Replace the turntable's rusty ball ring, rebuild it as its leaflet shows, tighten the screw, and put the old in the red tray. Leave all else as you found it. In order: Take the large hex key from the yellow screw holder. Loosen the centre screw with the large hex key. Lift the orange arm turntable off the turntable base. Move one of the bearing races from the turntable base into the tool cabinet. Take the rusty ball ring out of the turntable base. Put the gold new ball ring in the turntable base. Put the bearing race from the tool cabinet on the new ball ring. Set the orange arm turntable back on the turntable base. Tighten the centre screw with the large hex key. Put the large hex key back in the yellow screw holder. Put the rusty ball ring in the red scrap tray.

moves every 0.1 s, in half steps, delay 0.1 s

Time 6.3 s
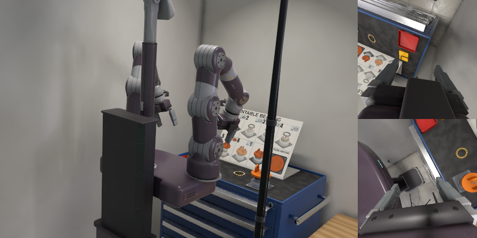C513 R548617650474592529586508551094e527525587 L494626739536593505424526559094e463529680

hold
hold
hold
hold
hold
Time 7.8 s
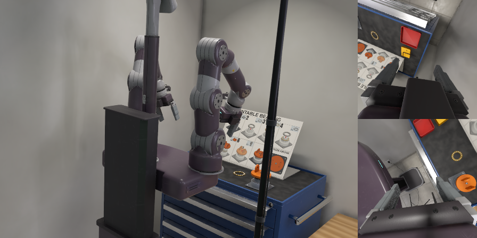C513 R549608652475592529586507551094e529519589 L495617740536593506424526559094e465523682

R500456497e500458500 L500454497e500458500
R500458497e501458502 L499458498e501458502
R499458498e501458502 L500458500e500458503
R499458498e501456502 L500458500e501458502
R500460497e502458503 L500460497e501458502
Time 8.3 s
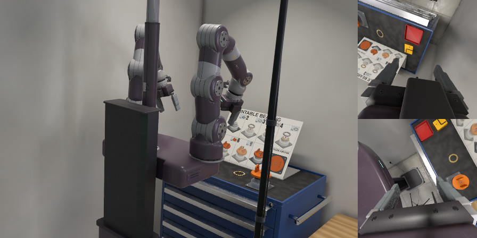C513 R549597652474592529586508551094e529508588 L495605740536593506424526559094e465512681

R500468497e505458506 L500466497e501460504
R500482497e505472506 L500480497e501472507
R500494500
hold
hold
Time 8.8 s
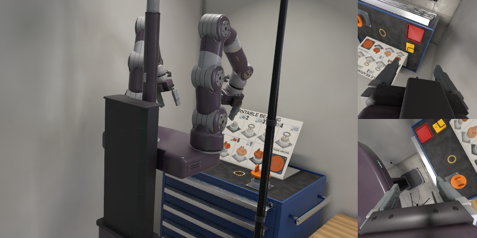C513 R549592652474592529586508551094e530499590 L495600740536593506424526559094e466504683

hold
L502500499504510502470
L507506499508522507500
L513514500513540513500
L517520502519560518500
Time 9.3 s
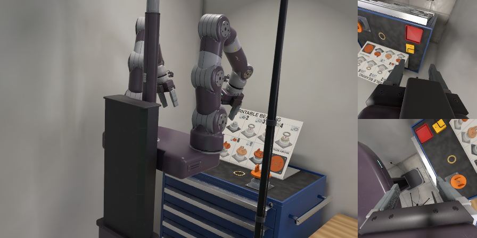C513 R549591652475592529586507551094e529499589 L496601740534594505430522568064e466504683

L522524502523574520500
L524526504525582521500
L524528504526586523500
L524528504526586523500
L525528506523584520500
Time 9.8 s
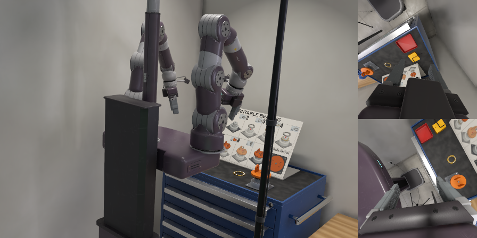C513 R549591652475592529586508551094e529499589 L501609741519598507491495599064e472507687

L525528506523586520500
L525530506523588520500
L525530506522588518500
L523530507522588515500
L523530507521588514500
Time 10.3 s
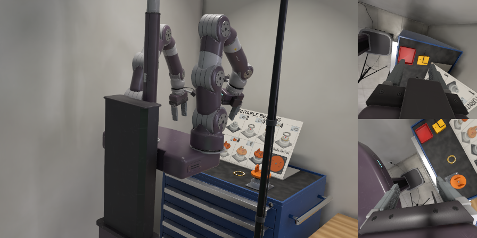C513 R549591652475592529586508551094e529499589 L508617744511598515566481573064e479510691

L525532506521588514500
L525532506521588517500
L523534507522590515500
L523534507522588515500
L523534507522586515500
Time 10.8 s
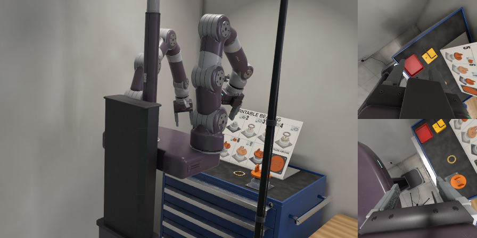C513 R549591652474592529586508551094e529499589 L514626746514596524599486497064e484515695

L523536507522588518500
L519536508523586520500
L519538508526586520500
L519536508527586522500
L518538506529586523500e519530521
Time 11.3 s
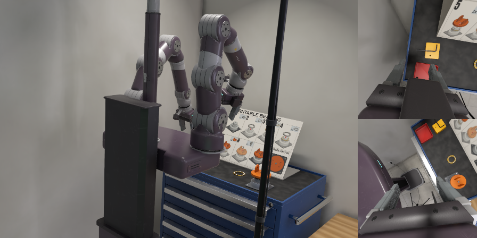C513 R549591652474592529586508551094e529499589 L521636748519593531567510427064e490522700

L515538506529584523500e520532522
L512538508530582525500e519534523
L512540508531582526500e517538522
L510540510532580528500e516538520
L509538508531576526500e515538522
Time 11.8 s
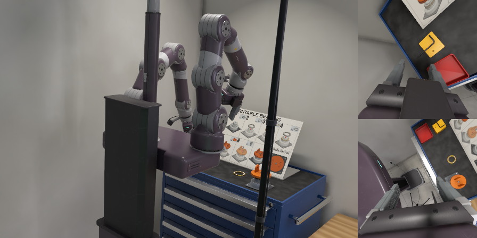C513 R549591652474592529586508551094e530499590 L525647751525589537493540409064e495531706

L508534507526566523500
L504526502517548515500
L503514500512530508500
L499506498505514503500
hold
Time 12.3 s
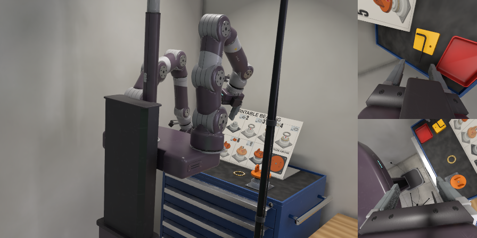C513 R549591652474592529586508551094e529499590 L527655752530587540448550431064e497538710

L499498498500500500500
hold
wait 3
L498496497
hold
L498496497
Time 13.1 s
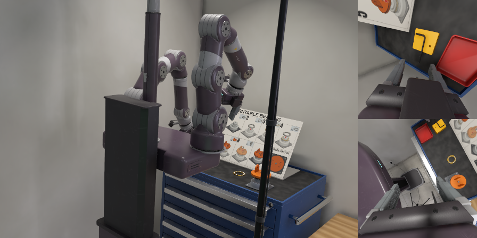C513 R549591652474592529586508551094e530499590 L527655752530587540448550431064e497539710

hold
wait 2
L500506500500500500460
L501514502502500499460
L502520503502502499460
L501522504500502500487
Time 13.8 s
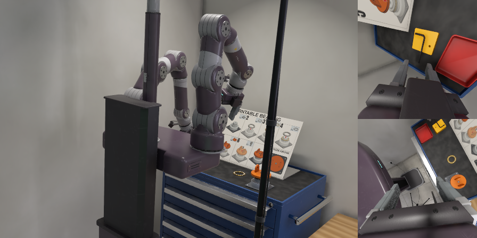C513 R549591652474592529586508551094e529499590 L527656752530587540448550431030e497540711

L501524504500500500500
L501522504
L502522503
L504522505
L505522506
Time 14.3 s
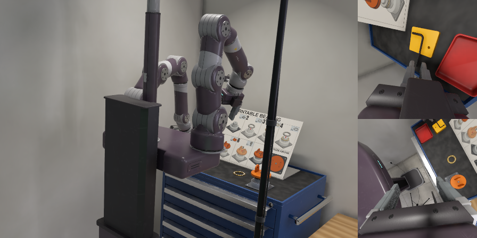C513 R549591652474592529586508551094e529499590 L527663754531587540447550431017e499546714

L506522508
L506520508
L505516506
L502508503
hold
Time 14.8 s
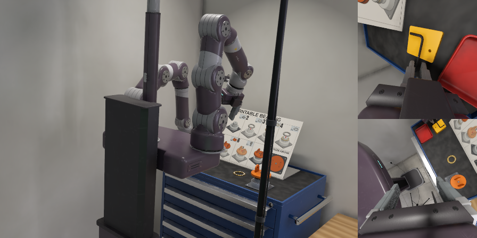C513 R549591652474592529586508551094e529499589 L529669757531587540447550431017e500552716

hold
L499496498500500500482
hold
hold
hold
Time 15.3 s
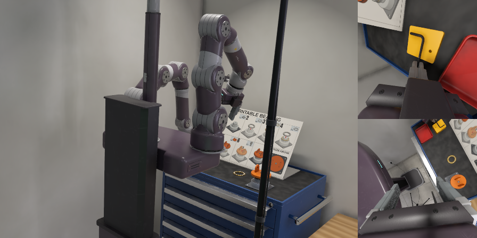C513 R549591652474592529586508551094e529499589 L529669757531587540447550431004e500553716

hold
hold
R509500498497506500460 L499486498
R522502502496514501460 L500472497
R545508508491528502474 L500450497
R566512512487540500500 L502434493500500497500
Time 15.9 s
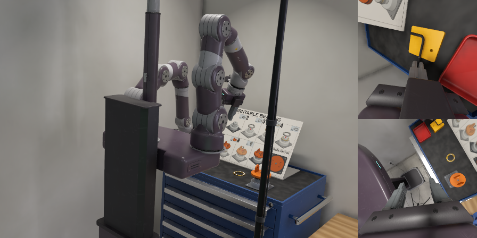C513 R552592652475593529588509547054e530499591 L529666757531586540447550431003e500550716

R584514515484552500500 L515422478503492485500
R596516518482558499500 L531420455506484472500
R599516518483562498500 L544428434502484465500
R600518520485564497500 L554440421500486462500
R584526522489558496500 L560454411496490460500
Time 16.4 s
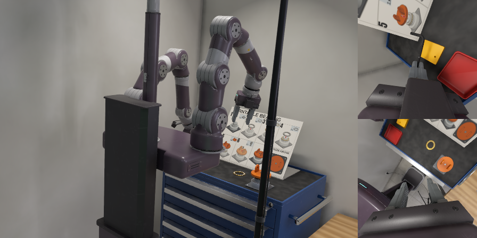C513 R573596657486596524599514501050e542500603 L535648749540579545463560429003e499536706

R562536527491548495500 L562466407493494459500
R530542527495534494500 L563474403490496459500
R503544526499518496500 L563478403490498459500
R488534517 L562482402487502459500
R486522511 L562486399485504458500
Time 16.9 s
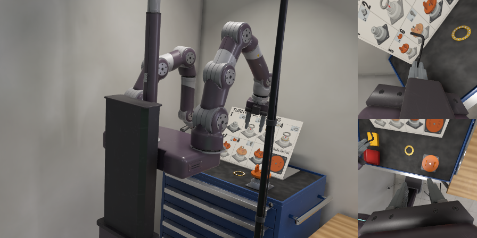C513 R587605664496598520593511465050e552505613 L551639726562564545490564424003e507534693

R491510505 L563488396482506458500
R496504501500500500500 L562490399482508458500e552544456
L564492398481510457500e555552453
L564494398478512453500
L561494397477514452500
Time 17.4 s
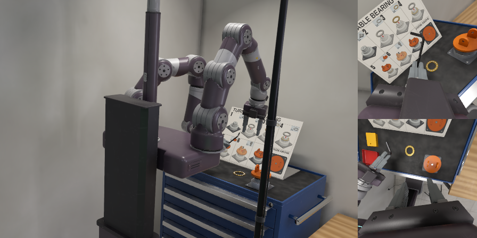C513 R585609665497598521593511464050e553505616 L568636700583543534508552415003e520542680

L557494398476514450500
L553496403476516450500
L547496414478516453500
R497498500 L532496438484514464500
L517498461488510476500
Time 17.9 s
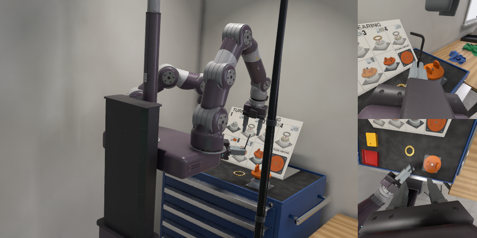C513 R585609665497598521593511464050e552506615 L582635678597513520515530406003e530561666

L505498481
hold
L496498498
hold
hold
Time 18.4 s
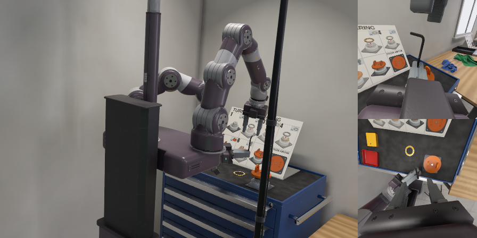C513 R585609665497598521593511464050e552506615 L586635671599500514514521403003e531566663

hold
hold
R494496499
L496498501
hold
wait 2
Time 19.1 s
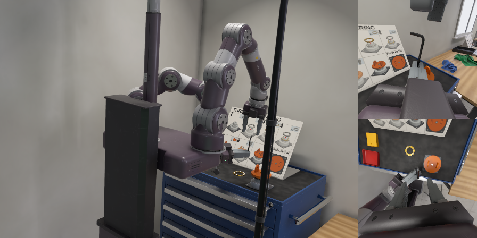C513 R585608665497598521593511464050e552505615 L586635671599500514513521403003e531567663

R498510501500500500474
R498520504500498500500
R499530506
R499536508502498499500
R498538507502498499500
R498536507
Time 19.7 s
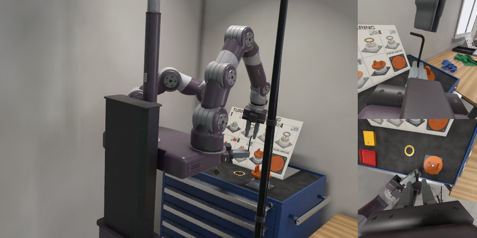C513 R585615667496598521593511465024e555508619 L586635671599500514514521403003e531567663

R497528505
R495524504
hold
hold
R497498500
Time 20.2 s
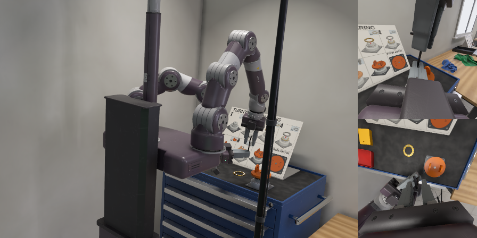C513 R585622668496598521593511466024e559511623 L586635671599500514514521403003e531567663

R497498500500500500476
hold
hold
hold
hold
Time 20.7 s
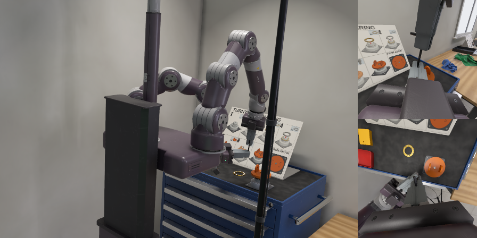C513 R585622668497598521593510466004e559511623 L586635671599501514514521403003e531566663

hold
L497498500499500498526
hold
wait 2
L492498499
L479498496
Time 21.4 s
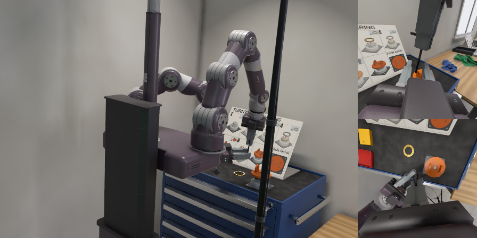C513 R585622668496598521593511466004e559511623 L586635671599500514514521403029e531567663

L473504491495498509540
L475514484487494526540
L484524477478490543540
L493532475471486554517
R502500499499494498500 L496534473469482558500
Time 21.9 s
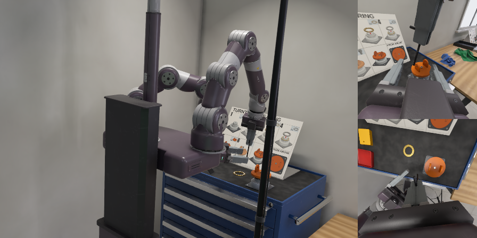C513 R585622668496598521593511466004e559511623 L581638668597518517514515402071e530559658

R510500500496486495500 L496536473469478561500
R527500502491468492500 L494534474470476562500
R545502502486446488500 L492530473473476560500
R558504502480430488500 L490524475478478553500
R562506501478424489500 L492516481484484538500
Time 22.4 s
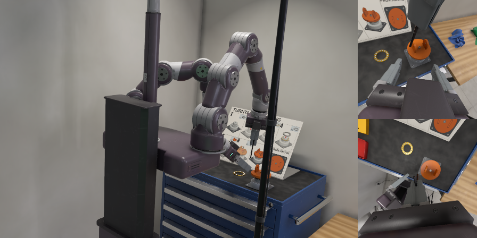C513 R591622668497599514599505488004e562514626 L580648662570568522530501405080e526540650

R551516500483436491500 L494508487490490523500
R527534499489464493500
R507540499495486497500
R497536500499496498500
R496524501
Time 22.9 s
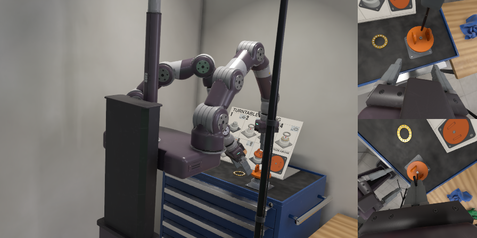C513 R602629668500600500595500531004e569522633 L580650659553582522538500408080e526537648

R497510500 L497500500
hold
hold
hold
hold
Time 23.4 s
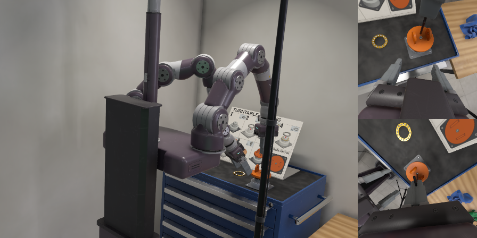C513 R602632668500600500595500532004e570523634 L580650659553582522538500407080e526537648

R496504498
R496512495
R498514494
R499512496
R498508497
R496502498
